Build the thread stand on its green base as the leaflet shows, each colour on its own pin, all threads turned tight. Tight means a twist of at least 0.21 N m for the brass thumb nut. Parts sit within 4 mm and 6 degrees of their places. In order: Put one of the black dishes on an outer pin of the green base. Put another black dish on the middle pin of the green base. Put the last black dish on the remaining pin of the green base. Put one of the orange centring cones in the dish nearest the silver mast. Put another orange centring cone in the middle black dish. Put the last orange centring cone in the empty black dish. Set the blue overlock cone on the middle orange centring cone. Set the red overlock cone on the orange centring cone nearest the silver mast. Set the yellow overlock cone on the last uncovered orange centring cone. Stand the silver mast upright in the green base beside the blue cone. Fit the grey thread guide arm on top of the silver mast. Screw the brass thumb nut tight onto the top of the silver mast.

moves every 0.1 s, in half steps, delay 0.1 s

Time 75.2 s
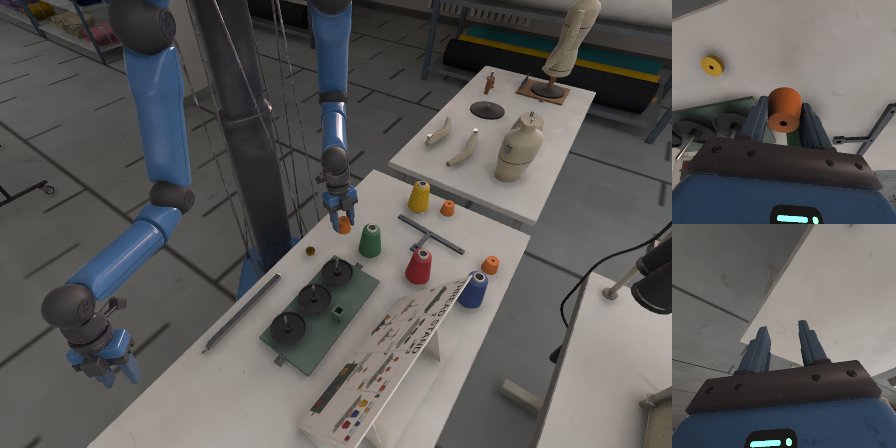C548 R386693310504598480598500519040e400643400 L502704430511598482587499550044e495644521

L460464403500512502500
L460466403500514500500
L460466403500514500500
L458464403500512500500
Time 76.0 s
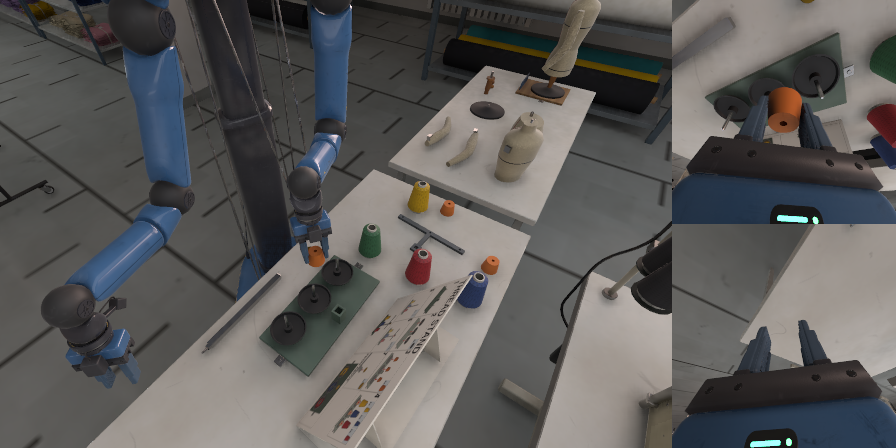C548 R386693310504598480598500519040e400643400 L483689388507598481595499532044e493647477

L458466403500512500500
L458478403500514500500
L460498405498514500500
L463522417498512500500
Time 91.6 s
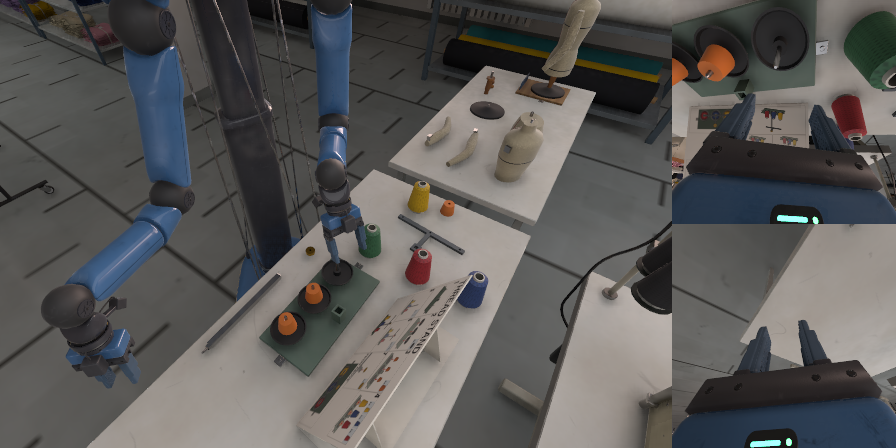C548 R387693311504598480598500519040e400643400 L510689395521593469582501558076e495649490

L587502573504464502500
L589502576504464502500
L587500575504464502500
L587500573504464502500
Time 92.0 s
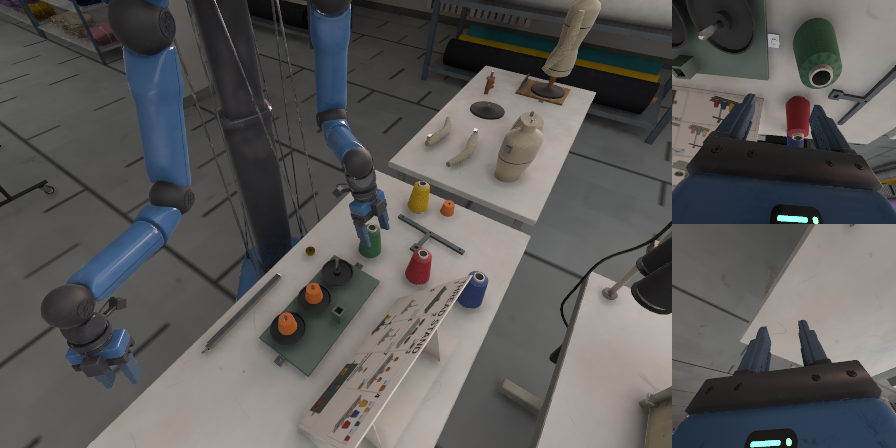C548 R386693310504598480598500519040e400643400 L529689411526594478563501577076e494648499

L587502573504464502500
L587502573504464504500
L587502575504464504500
L587502573502464502500
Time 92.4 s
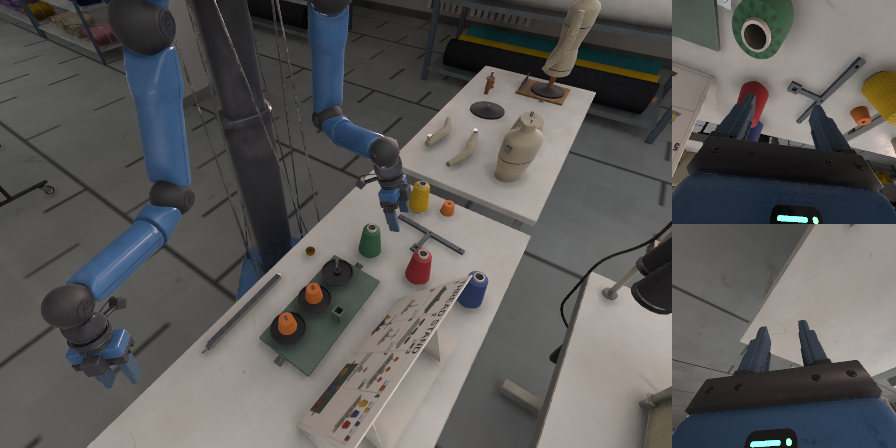C548 R386693311504598480598500519040e400643400 L548689426527595487541501591076e490648501

L585502573502464504500
L585500573502464504500
L587500573502464504500
L585502573502464504500
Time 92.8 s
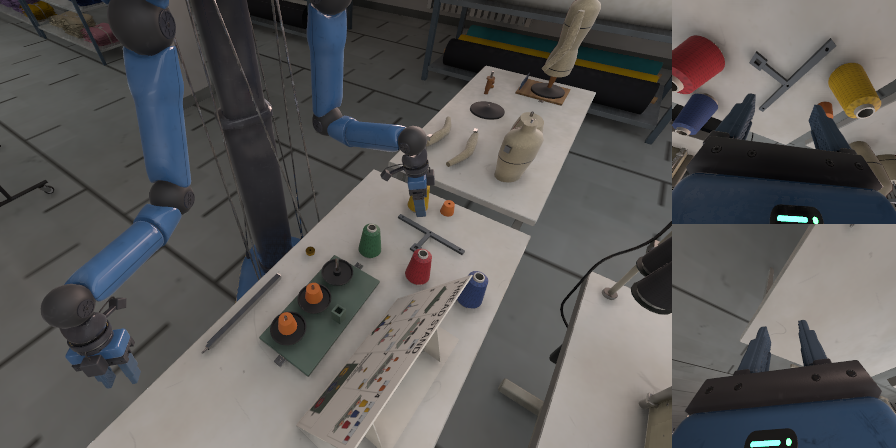C548 R386693311504598480598500519040e400643400 L566689442526596495515501599076e490648496

L585504573502464504500
L585508573502464504500
L581520569502466504500
L573542561500470502500
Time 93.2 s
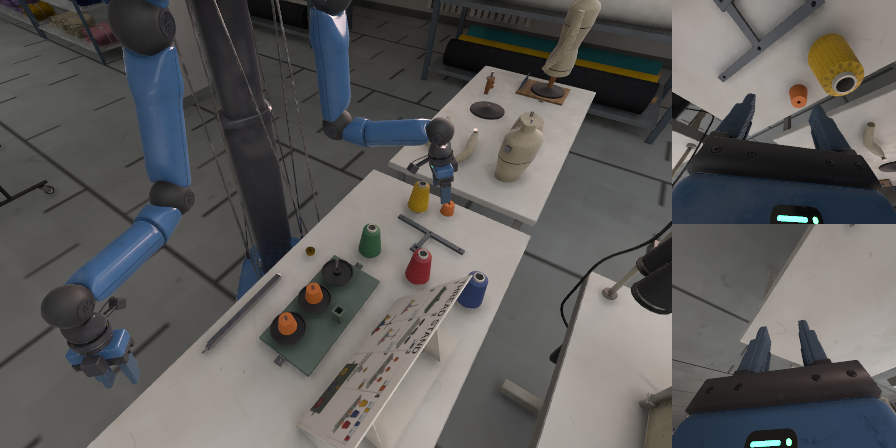C548 R386693310504598480598500519040e400643400 L584691458522597502489501599076e498649490

L559560551500476502500
L539568535500484502500
L522564518500490500500
L510550508
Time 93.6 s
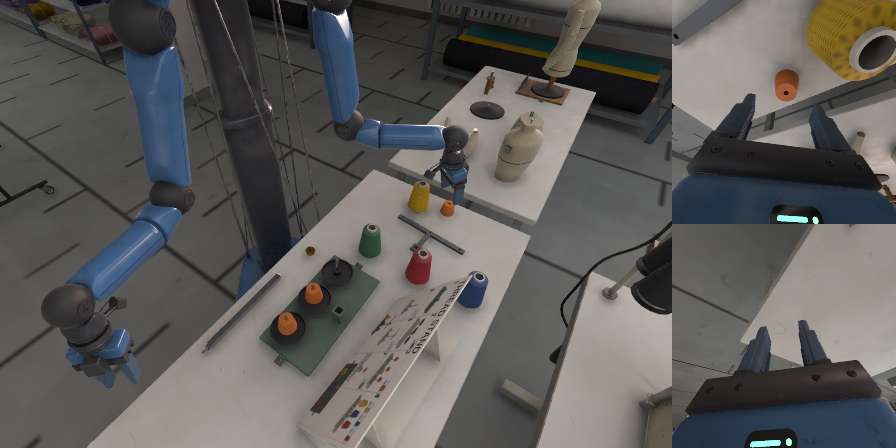C548 R387693311504598480598500519040e400643400 L595703467520598505473501596076e507648488

L504530504
L502512502
hold
hold
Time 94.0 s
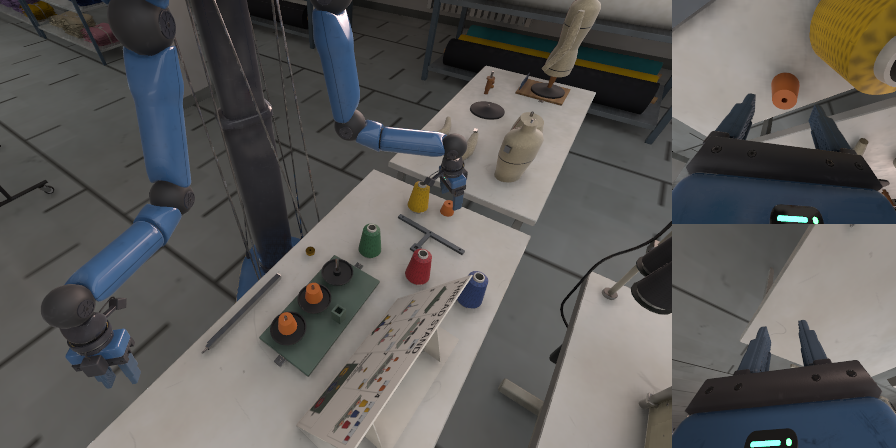C548 R386693310504598480598500519040e400643400 L596709468520598505472500596076e508648488

L500516500
L500532500
L500538500
L500536500
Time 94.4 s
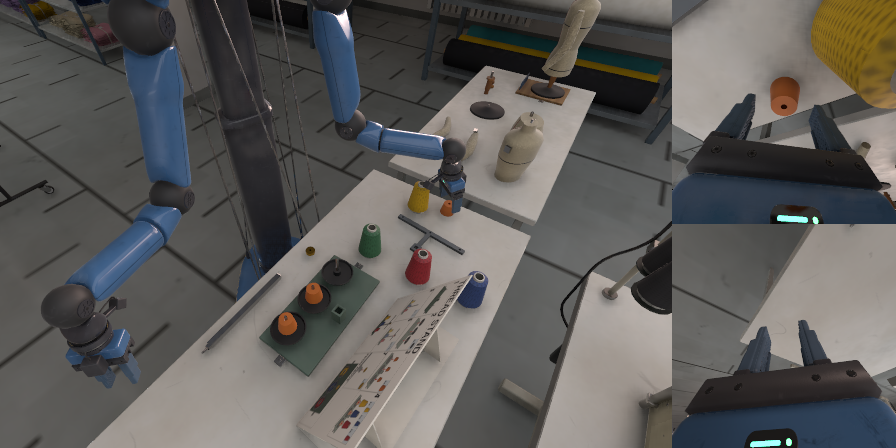C548 R386693311504598480598500519040e400643400 L596714468520598505472500596076e508648488

L500530500
L500522500500500500460
L500514500500500500460
L500508500500500500460
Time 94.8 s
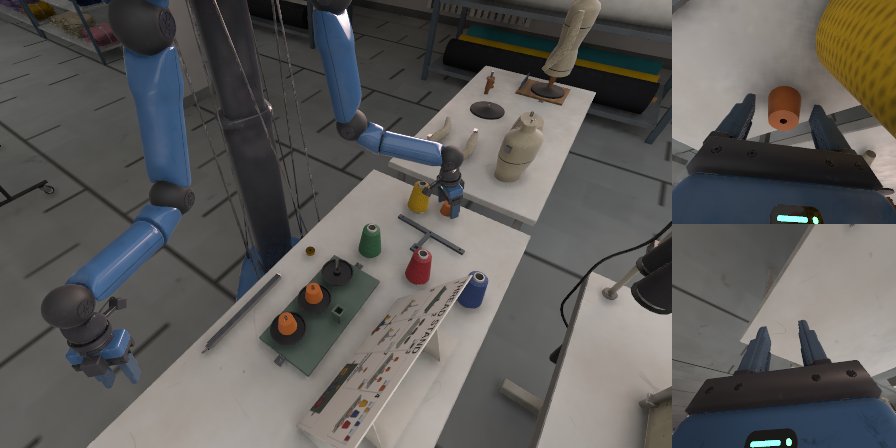C548 R386693311504598480598500519040e400643400 L596720468520598505472500596074e509647488

L498502500500500500463
hold
hold
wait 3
L500480500
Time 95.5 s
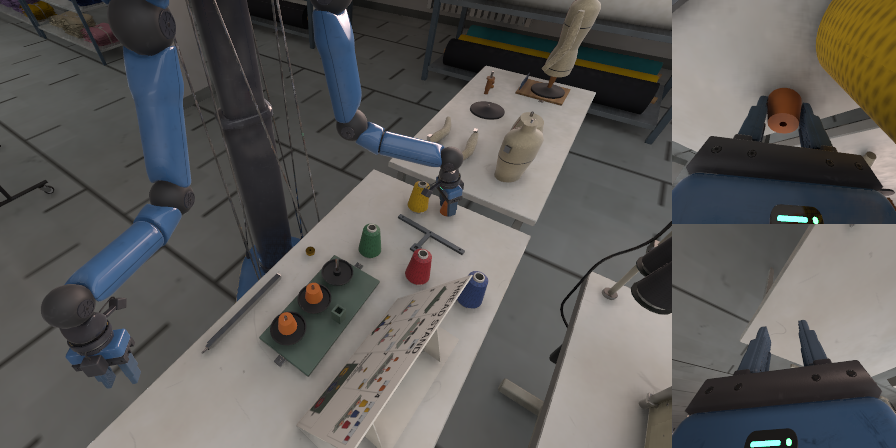C548 R386693310504598480598500519040e400643400 L596720468520598505472500596044e509647488

L500456500
L490430494500504500500
L478414484500508500500
L461416469500518500500
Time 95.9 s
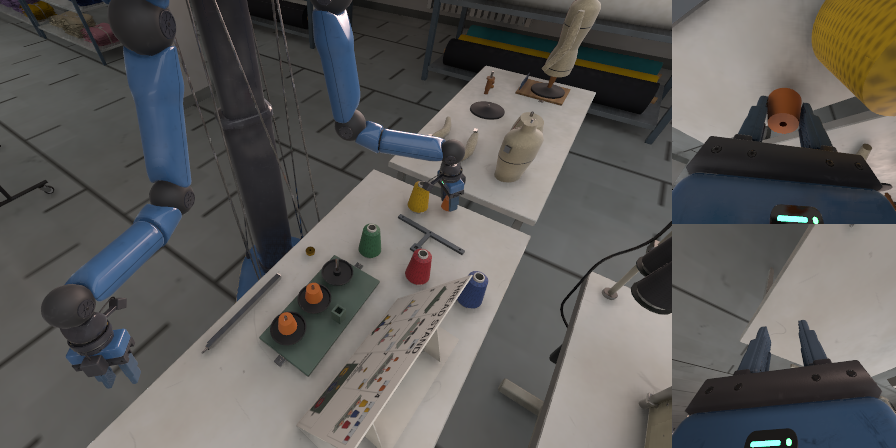C548 R387693310504598480598500519040e400643400 L595711467520598505473501596044e507648488

L441430455502526502500
L427452445502532502500
L419470439500536500500
L417478437498538500500
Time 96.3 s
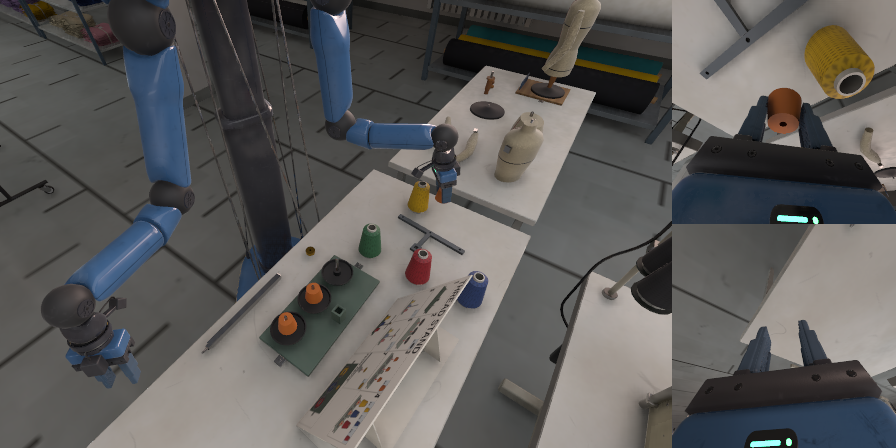C548 R386693311504598480598500519040e400643400 L584696458521598502491500600044e499649490

L417480437498538502500
L415482437500536502500
L415482437500536500500
L415482437500538502500
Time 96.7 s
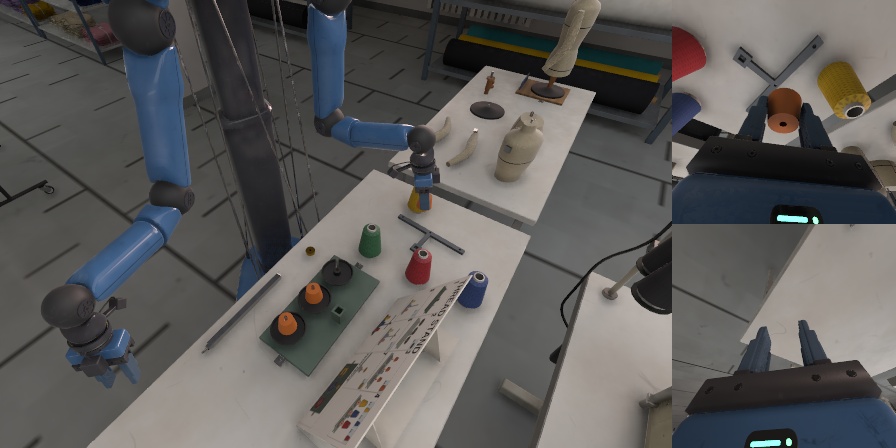C548 R386693311504598480598500519040e400643400 L565691445521598496518500598044e491648495

L415480437500538502500
L415482437500538502500
L415482437498538502500
L415480435498538500500
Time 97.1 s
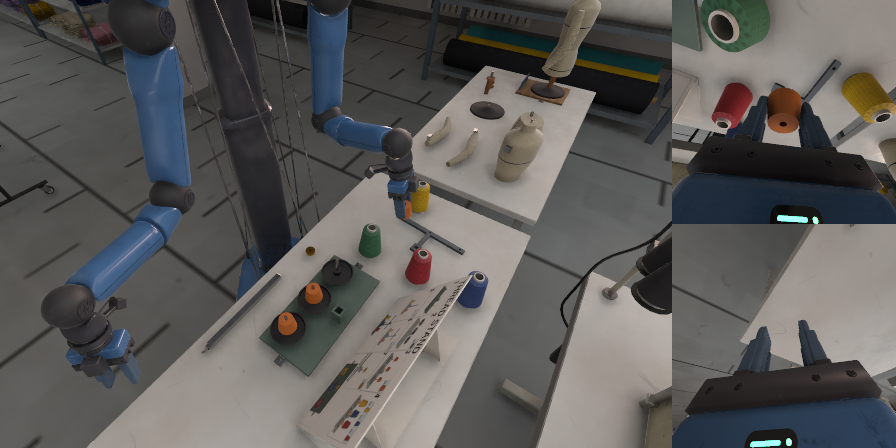C548 R386693310504598480598500519040e400643400 L547687431519598491545499589044e490648499

L415480435500538500500
L415480435500536502500
L415482437500536502500
L415484437500538502500
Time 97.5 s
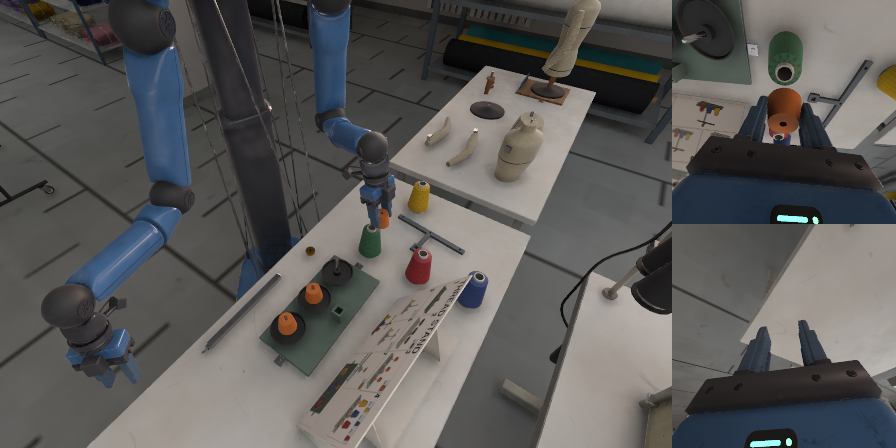C548 R386693311504598480598500519040e400643400 L528683418516598486568499574044e493648498

L415490437500538502500
L417508437498536502500
L421530441498534502500
L439546455500528500500
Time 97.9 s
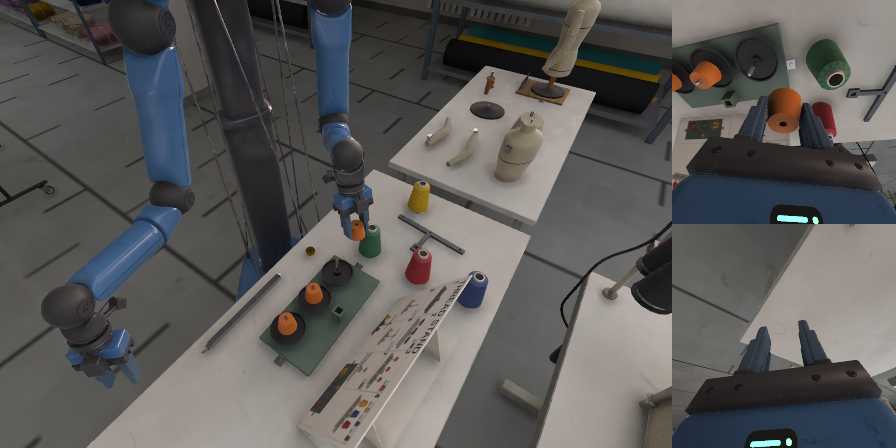C548 R386693310504598480598500519040e400643400 L510681404511598482585500553044e495649490

L457552469500520500500
L472546482500512502500
L484532490498506502500
L494516494
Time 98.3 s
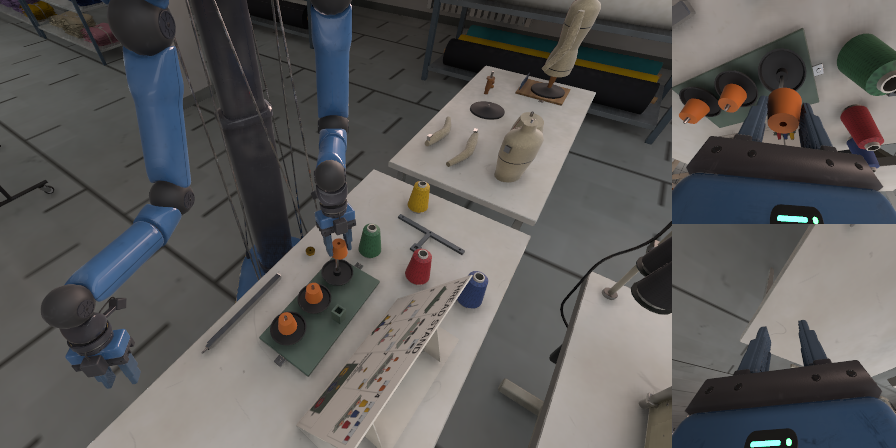C548 R386693310504598480598500519040e400643400 L500691397508598481592500539044e495648487

hold
hold
hold
L500510500
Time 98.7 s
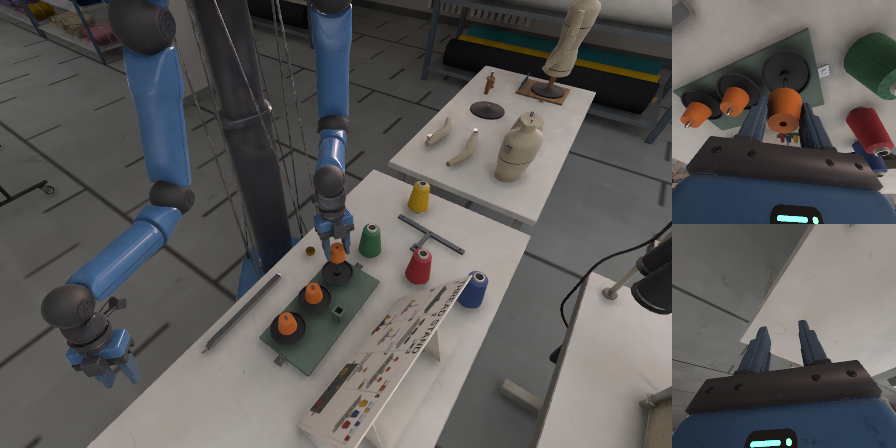C548 R386693311504598480598500519040e400643400 L499694396508598480593500538044e495648487

L500520500
L500522500
L500520502
L500528502
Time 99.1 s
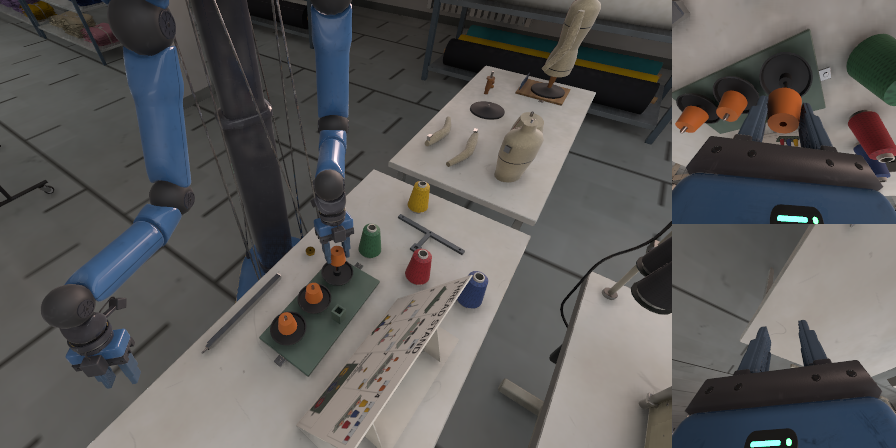C548 R386693310504598480598500519040e400643400 L499697396508598481593500538044e495648487

L500536500
L500542500
L500542500
L500534500
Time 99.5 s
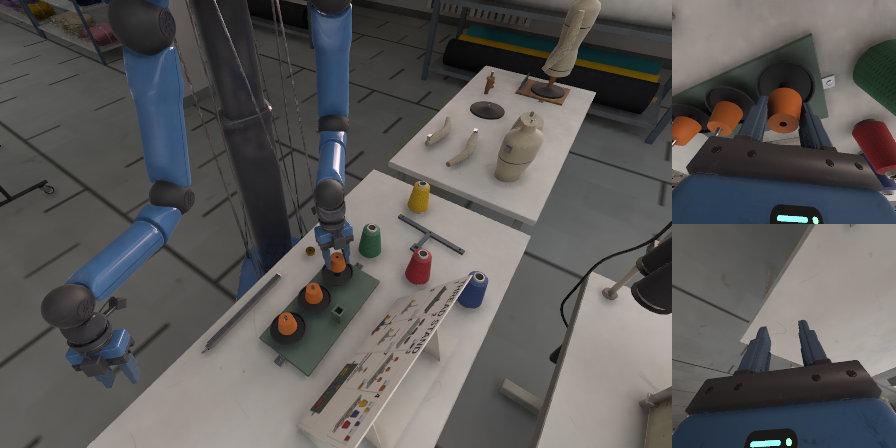C548 R386693311504598480598500519040e400643400 L499706396508598481593500538044e495649488

L500524500
hold
hold
hold
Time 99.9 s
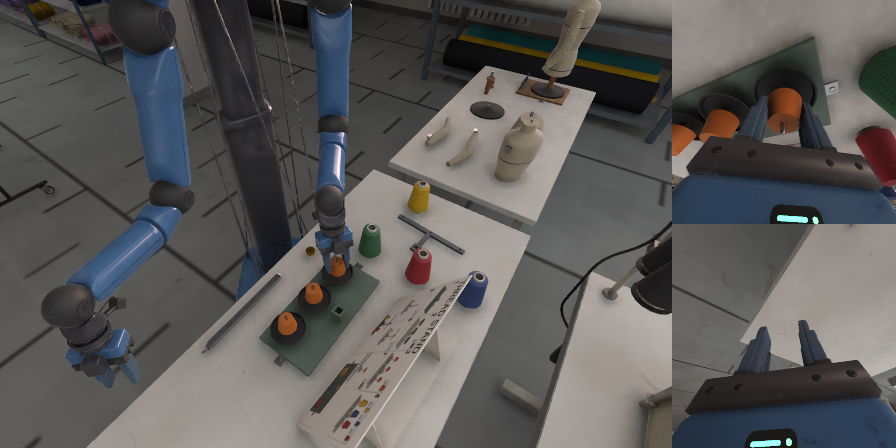C548 R386693311504598480598500519040e400643400 L499710396508598480593500538044e495648488

L500502500500500500518
hold
hold
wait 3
L500490500
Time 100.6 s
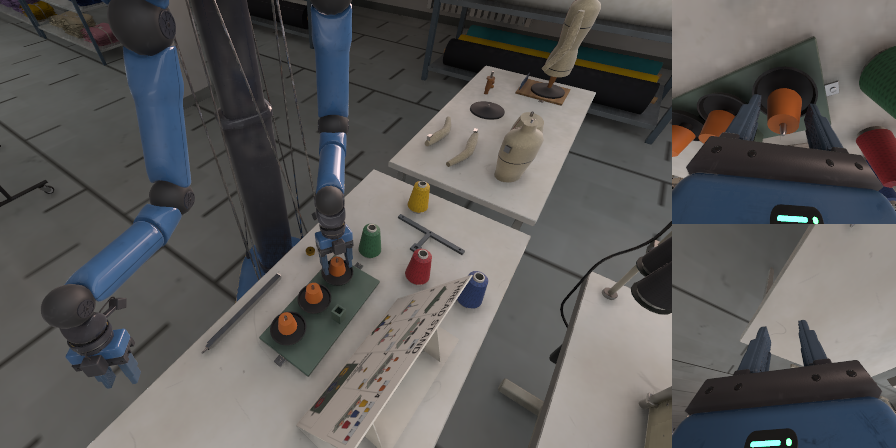C548 R386693310504598480598500519040e400643400 L499710396508598480593500538062e495649488

L500470500
L502446500500500500528
L506424500
L522418494
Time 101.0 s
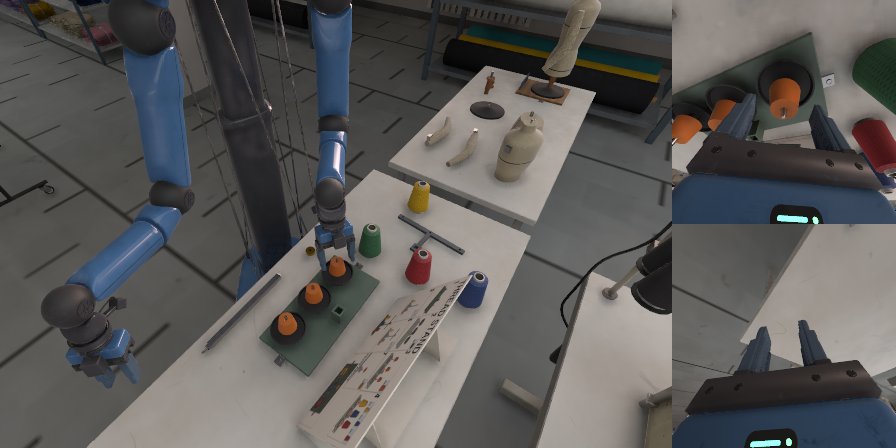C548 R386693310504598480598500519040e400643400 L499702396508598480593500538084e495649488

L550426491498500498500
L574446485496500498500
L590474484496500498500
L600492482496500498500
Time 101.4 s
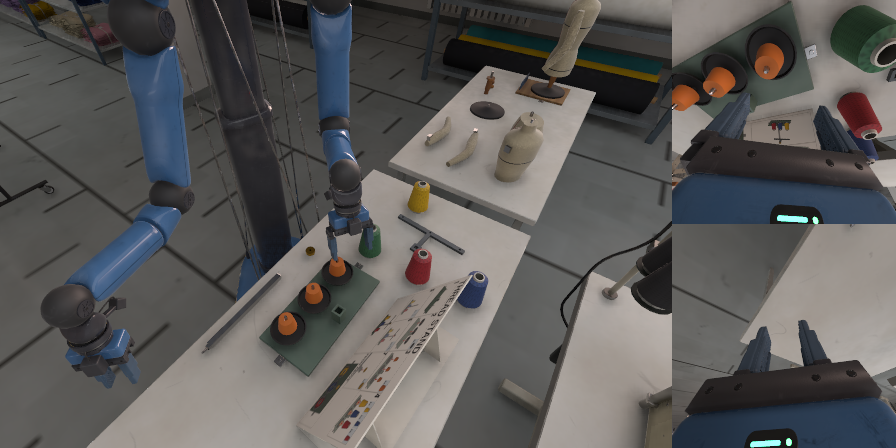C548 R386693310504598480598500519040e400643400 L511688394508597478593500538090e496648484

L602498482496500496500
L600498482496500496500
L600500484494500498500
L602500482494500498500
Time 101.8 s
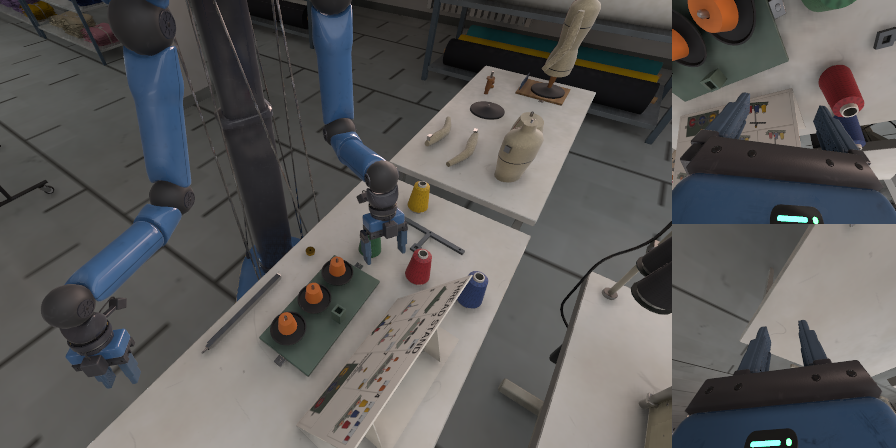C548 R386693310504598480598500519040e400643400 L534687389510596475593500538090e500647478

L600500482496500496500
L600498482496498496500
L600498484494498498500
L600498482494500498500
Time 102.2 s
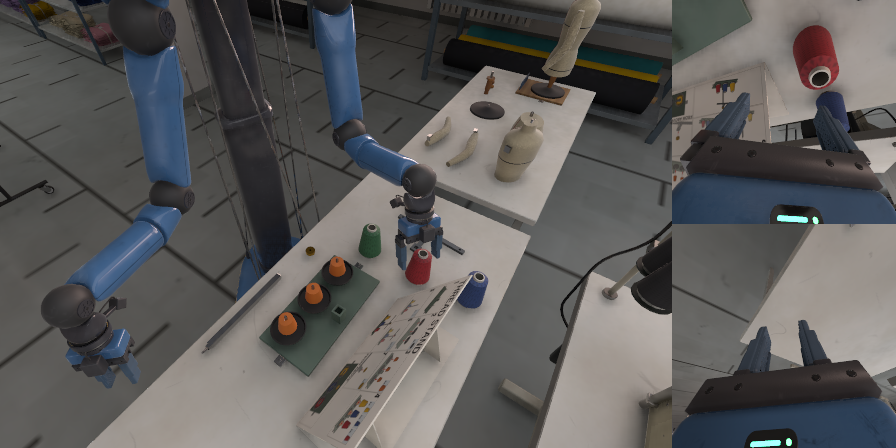C548 R386693310504598480598500519040e400643400 L556687385511595472592500538090e507645470

L602500482494500496500
L600498484
L596498484496500496500
L588500483494500498500
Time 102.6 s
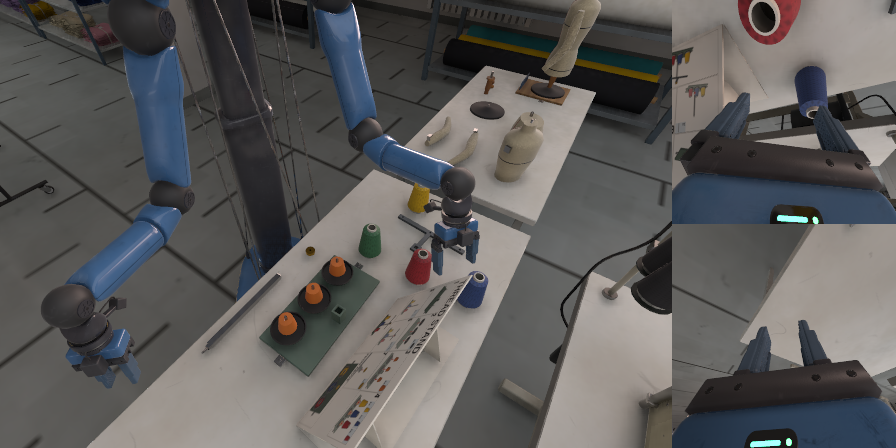C548 R386693311504598480598500519040e400643400 L578687381513594468593500538090e519640462

L574506487496500498500
L552512491498500498500
L528516494498500498500
L512514498
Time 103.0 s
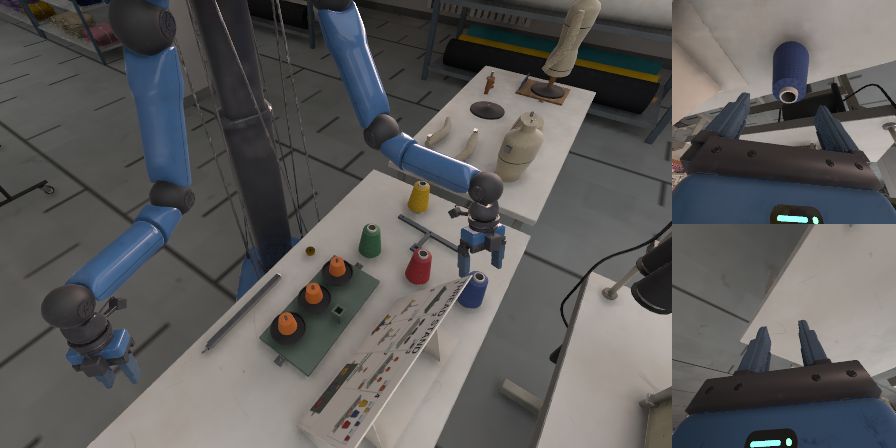C548 R387693310504598480598500519040e400643400 L593689378514593466593500538090e529634457

hold
L500502502
hold
hold
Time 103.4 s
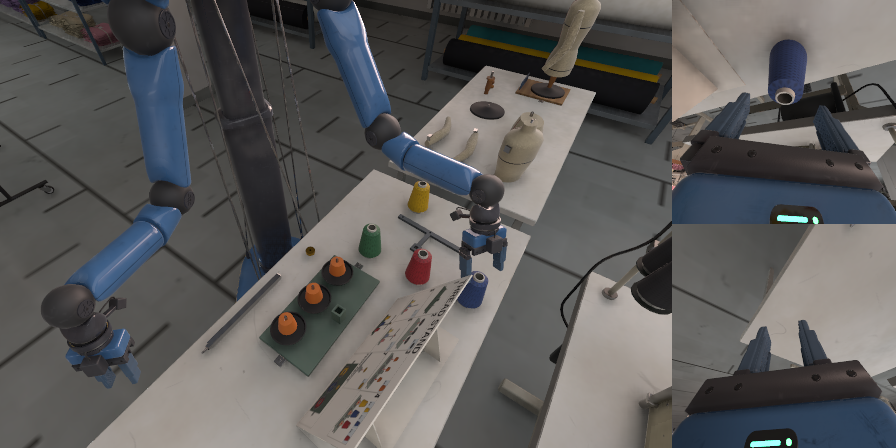C548 R386693310504598480598500519040e400643400 L594691378514593465593500538090e530634456

L500520500
L500540500
L500546500
L500542500
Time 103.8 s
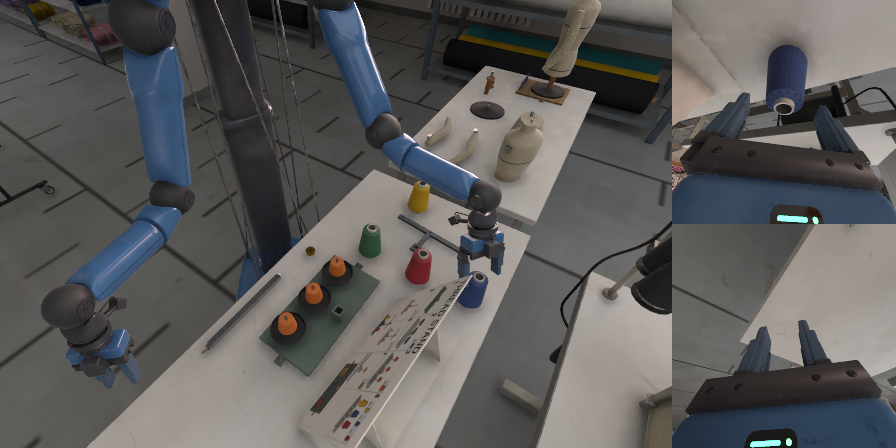C548 R386693310504598480598500519040e400643400 L594696378514593466593500538090e530634456

L500536500
L500528500500500500460
L500516500500500500460
L500506500500500500460
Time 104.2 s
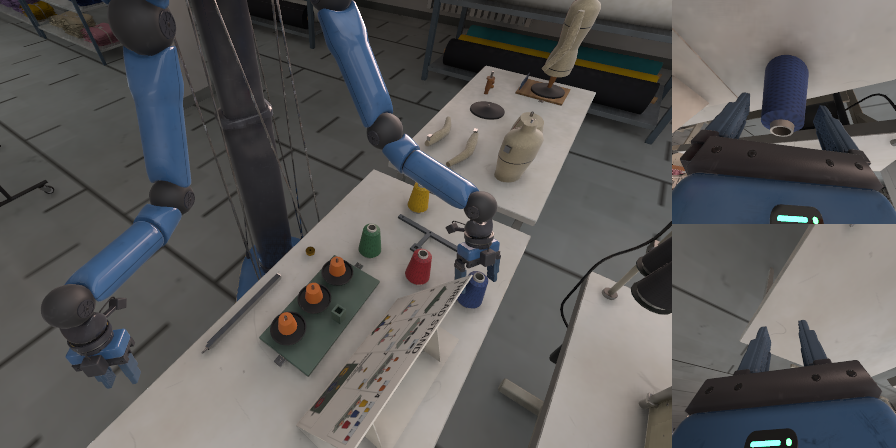C548 R386693310504598480598500519040e400643400 L594704378514593466593500538090e531633455

L500502500
L498500500500500500460
L498500500500500500473
hold
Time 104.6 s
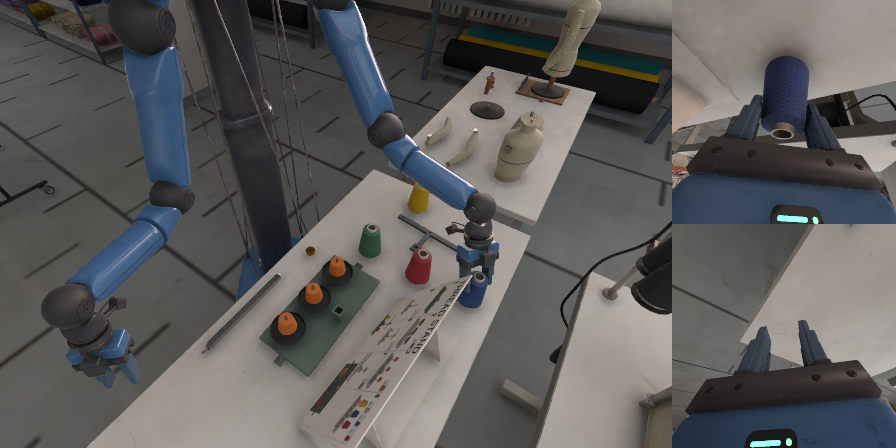C548 R386693310504598480598500519040e400643400 L594704378514593466593500538059e531632455

hold
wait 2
L500478502
L500454502
L502424498
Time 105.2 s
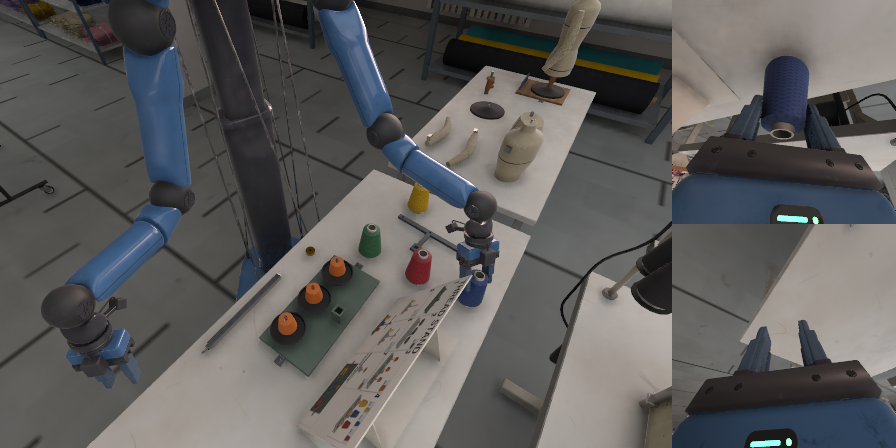C548 R387693310504598480598500519040e400643400 L594702378514593466593500538058e531633455

L500402500
L494390500
L484392502
L458406505
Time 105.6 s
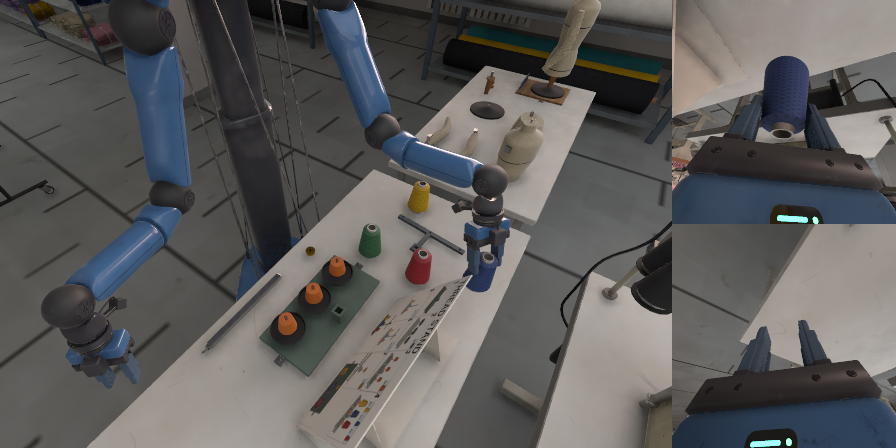C548 R386693310504598480598500519040e400643400 L593681379514593466593500538058e529634456

L430424509
L408454512
L394478512
L388494506
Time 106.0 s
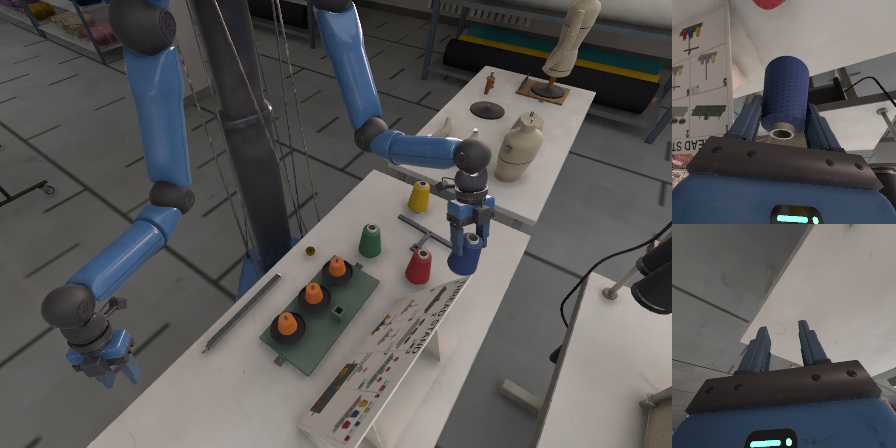C548 R387693310504598480598500519040e400643400 L577667381514593466593500538058e523638459

L388498496
L394500478
L401500456
L409502438
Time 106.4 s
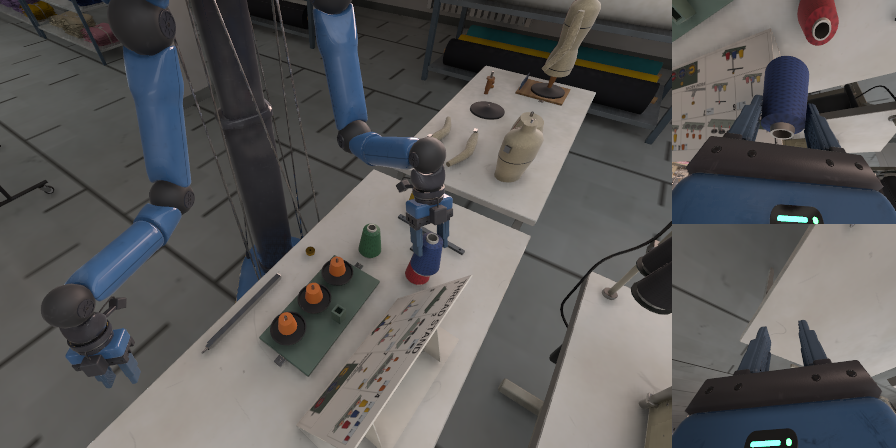C548 R386693311504598480598500519040e400643400 L553667378514593466593500538058e511643464

L419504431
L433514439
L449528457
L468532477
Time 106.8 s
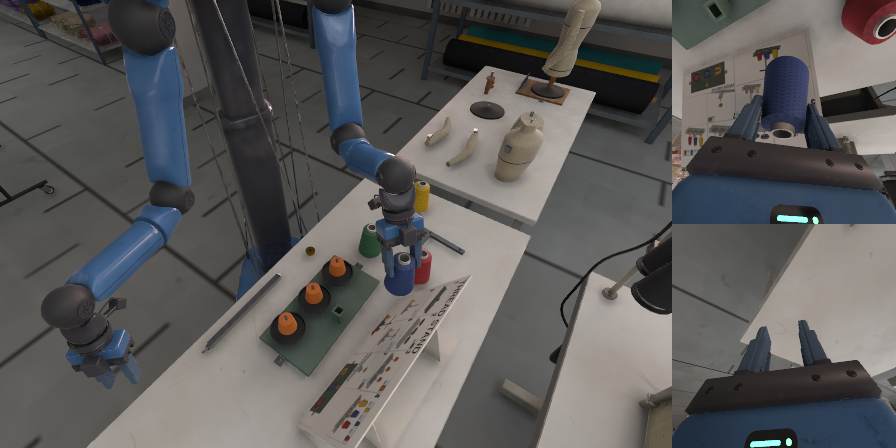C548 R386693310504598480598500519040e400643400 L536669365514593466593500538058e506641458

L482526492
L492514500
L498504502
hold
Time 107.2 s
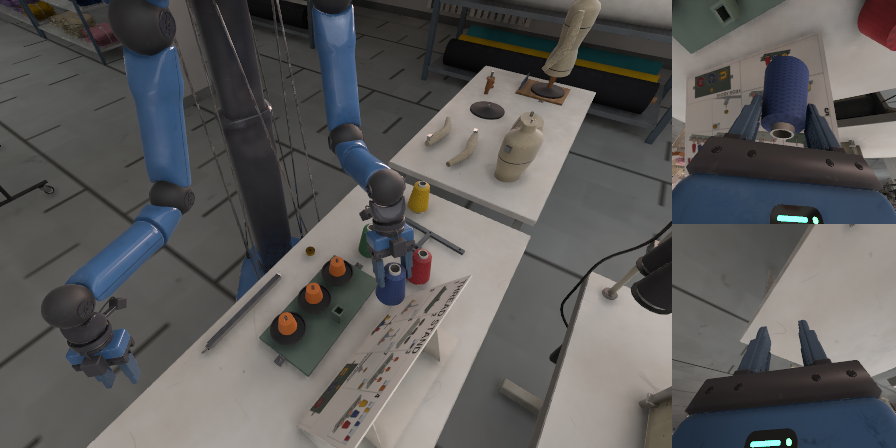C548 R387693311504598480598500519040e400643400 L533674363514593466593500538058e505641457

hold
B499500500
B492497500
B480492500
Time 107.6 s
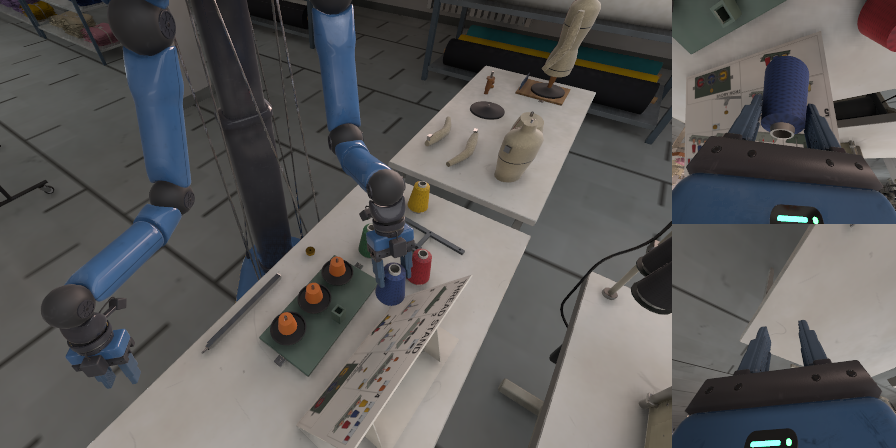C548 R386693311504598480598500519040e400643401 L533675363514593466593500538058e504641458

B466487500
L490490506498500498500 B457484500
B454483499
B458485499
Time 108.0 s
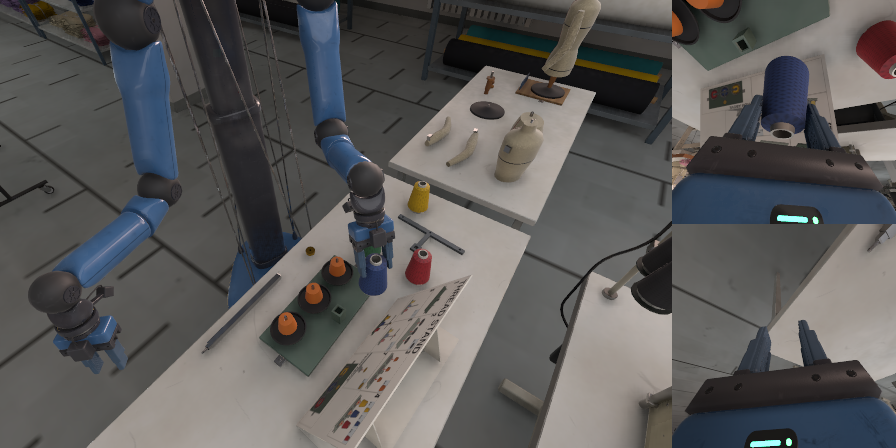C548 R373693320504598480598500519040e388643408 L520675372514593465593500538058e493641465

L502500500 B468488500
B482493501
hold
hold
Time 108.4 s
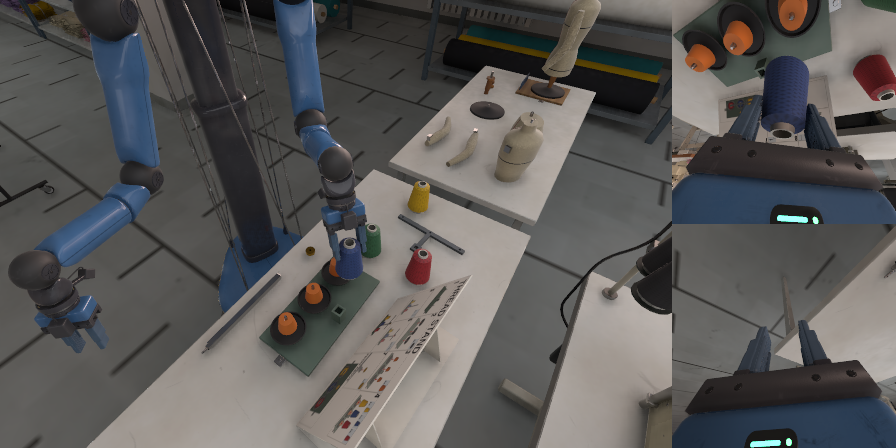C548 R361692329505598479598499519040e375643418 L507673381515592465593500538058e480641475

hold
hold
hold
hold
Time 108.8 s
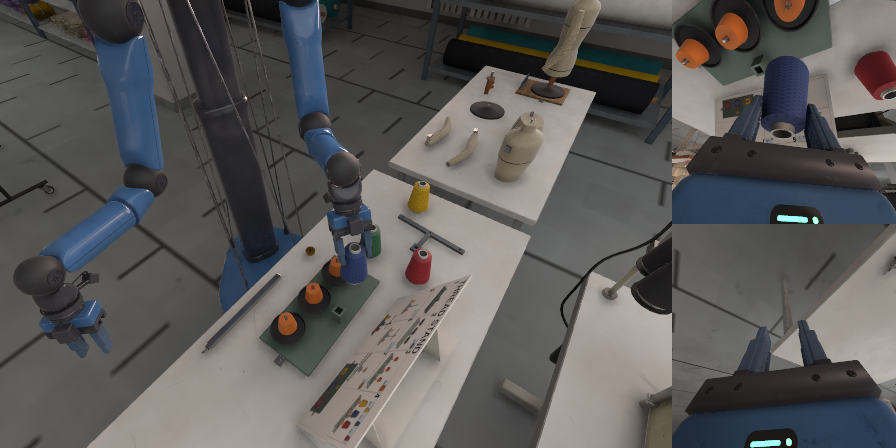C548 R364693327504598480598500519040e376643417 L510675379514593465593500538058e481641474

hold
hold
hold
hold
